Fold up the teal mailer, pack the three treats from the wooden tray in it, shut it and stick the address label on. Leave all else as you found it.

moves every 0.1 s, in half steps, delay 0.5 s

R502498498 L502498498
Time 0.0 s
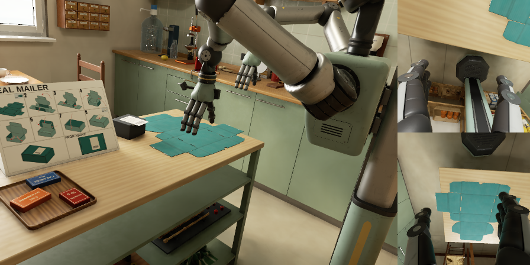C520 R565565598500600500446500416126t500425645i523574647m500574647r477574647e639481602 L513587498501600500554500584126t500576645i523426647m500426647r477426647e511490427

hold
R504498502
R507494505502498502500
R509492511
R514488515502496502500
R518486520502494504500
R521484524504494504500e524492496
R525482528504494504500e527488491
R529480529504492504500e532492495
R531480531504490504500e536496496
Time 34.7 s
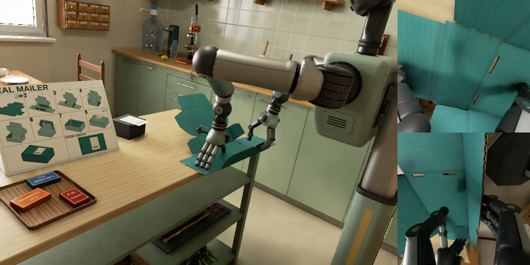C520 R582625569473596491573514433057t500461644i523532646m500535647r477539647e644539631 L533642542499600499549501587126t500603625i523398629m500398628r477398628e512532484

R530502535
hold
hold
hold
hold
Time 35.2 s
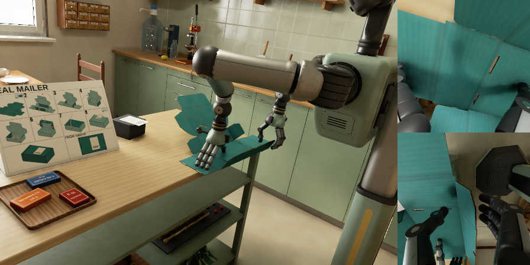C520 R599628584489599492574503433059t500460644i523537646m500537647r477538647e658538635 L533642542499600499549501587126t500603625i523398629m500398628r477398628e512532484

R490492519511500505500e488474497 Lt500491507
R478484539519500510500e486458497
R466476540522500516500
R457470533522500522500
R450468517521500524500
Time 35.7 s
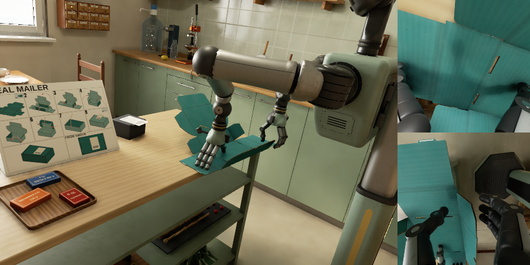C520 R601629586491599493574502433059t500460644i523538646m500538647r477538647e661537635 L533642542499600499549501587126t500603625i523398629m500398628r477398628e512532483

R442472500516500522500
R436484481503498514500r500495499 Li500499499
R432496465492498503500r500494499
R433508455481500490500
R436522448474502481500r500496500
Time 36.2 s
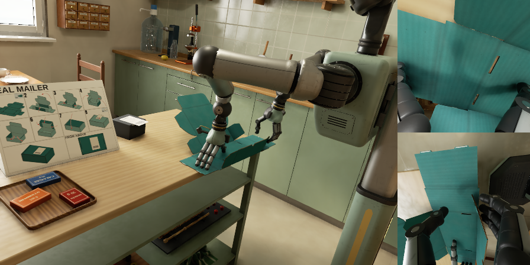C520 R593623595478597510573523435060t500460644i523538646m500538647r477541647e659531635 L533642542499600499549501587126t500603625i523398629m500398628r477398628e512532484

R450534445469500471500e425518474
R466542443468500465500
R485540449471500469500r500501500
R502528462478500478500
R502488496496500496500r500503500
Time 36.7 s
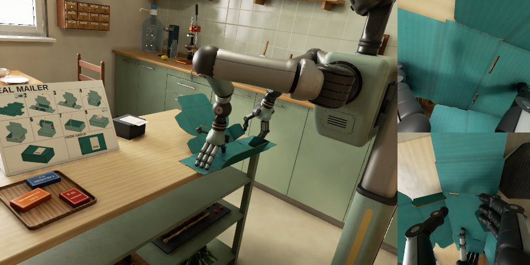C520 R576622588476597505573522435060t500460644i523538646m500538647r477536646e647531632 L533642542499600499550501587126t500602625i523398629m500398628r477397628e512532483

R497446526509500511500m500501500e521460512
R500414534516500518500e534424515 Lr500500499
R511404529516500516500t500502500i500498500m500498500r500498500e539418512 Lr500501500
R523428530509496513500i500499500m500499500r500499500e552446517 Lr500500499
R538462536505490512500t500507500i500496500m500496500r500496500e569476523 Lr500499499
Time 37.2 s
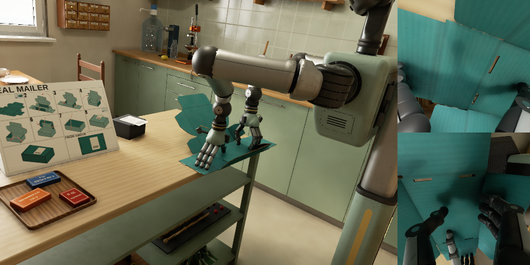C520 R570631576500598481574487434059t500460644i523538646m500537647r477536646e630537625 L533642542499600499550501587126t500602625i523398629m500398628r477398628e512531484

R559480548508482517500t500515498i500493499m500492499r500493499
R580488556516474522500t500502500i500497500m500497500r500498500 Lr500498499
R596504552525470530500t500501500i500496500m500496500r500496500 Lr500499499
R599516546530468535500t500502500i500499500m500499500r500499500
R593520539519466532500t500510499i500495500m500495500r500495500e690546490 Lm500499499
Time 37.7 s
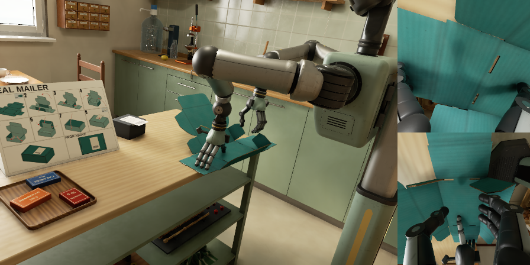C520 R573611585486599492576505435057t500462645i523537646m500537647r477536646e640522629 L533642542499600499550502587126t500603625i523398629m500398629r477399629e512532484

R578518534506466523500t500501500i500498500m500498500r500499500e695548465 Lt500491508i500499499
R570518531502466524500t500502501i500496500m500495500r500496501e693554442
R565526523508472533500t500501501i500496500m500495500r500496500
R560530516515480543500i500496500r500496500
R560534516517484546500t500502500i500499500m500499500r500499500
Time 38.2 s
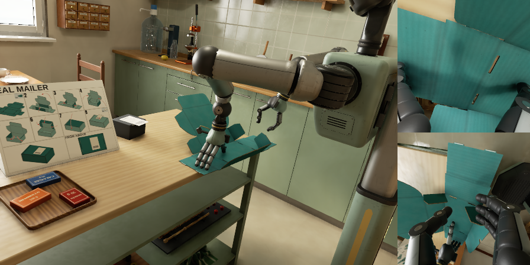C520 R595611598462592504584537460044t500469644i523531646m500531646r477531646e677526635 L533642542499600499550501587126t500602625i523398628m500398628r477397628e512532483

R568542519517480546500t500509497i500496499m500496499r500496499
R575554522515476547500t500502500i500498500m500498500r500498500 Lt500492507
R563564522511474543500t500503501i500496501m500496501r500496501e507486493
R544570516506474538500i500497501m500498501r500497501e461496548 Lt500492506
R510564501502484522500t500503500i500499500m500498500r500499500e439512571
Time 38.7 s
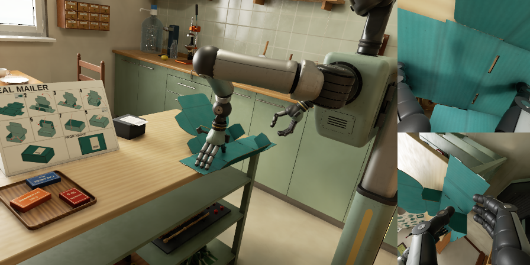C520 R613618605436576499576564485033t500473645i523526646m500524646r477526646e727538617 L533642542499600500550501587126t500602625i523398628m500397628r477397628e512532483

R485550492t500512496i500494498m500493498r500494498e440522561
R483528488t500499500i500499500m500499500r500498500
R493508495500500500500t500497501 Li500499499
R500500498m500503501r500501501
hold
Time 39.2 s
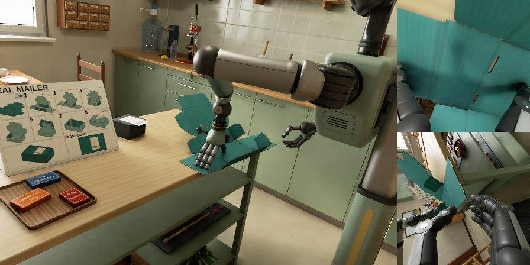C520 R628633611413548489548588506026t500478645i523522647m500521647r477522647e738537606 L533642542499600500550501587126t500602625i523398628m500397628r477397628e512532483

Rm500501500 Lr500501500
hold
R498498498
R496500498
Lt500492507
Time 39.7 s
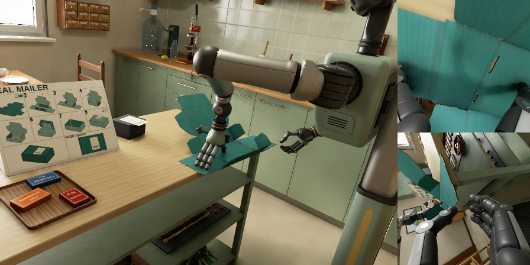C520 R626639609413547488546588507024t500478645i523520647m500520647r477520647e730540614 L533642542499600499550501587126t500602625i523397628m500397628r477397628e512532483

Lr500499499
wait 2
R475500493
R450502487500502500500 Lm500500499
R438502484
R444502486t500502500i500498500m500498500r500498500 Lm500499499r500499499
R467496489502498498500i500499500r500499500
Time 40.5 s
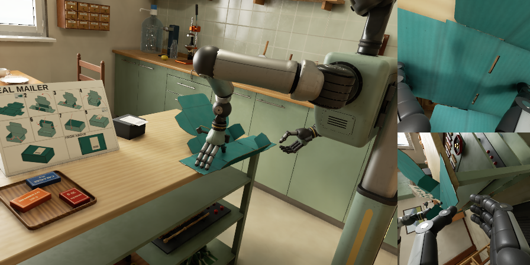C520 R625639609413547488546588507025t500478645i523520647m500520647r477520647e729540614 L533642542499600499550501587126t500603625i523398628m500398628r477398629e512532483

R489490495504498496500t500507498i500497499m500496499r500496499
R500486498506496495500t500503500i500497500m500497500r500497500
R500486498506496495500t500504500i500496500m500495500r500495500 Li500499500
R498486498504496496500t500503500i500496500r500496500
R498486498504494498500t500504500i500496500m500495500r500495500 Li500501501m500499499
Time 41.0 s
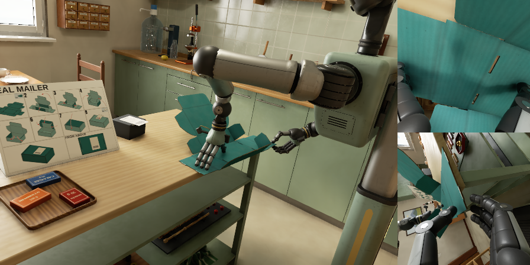C520 R615640607412547488546588506025t500478645i523520647m500520647r477520647e721544620 L533642542499600499550501587126t500603625i523398628m500399629r477398629e512532483

R498486500506494497500t500504500i500496500m500495500r500495500
R498484498505494493500t500504500i500496500m500495499r500495500
R491472491512494485500t500504500i500496500m500500499r500495500
R484458486522490476500t500504501i500496500m500501500r500495500 Li500501500
R480442478531486467500t500504500i500496500r500495500
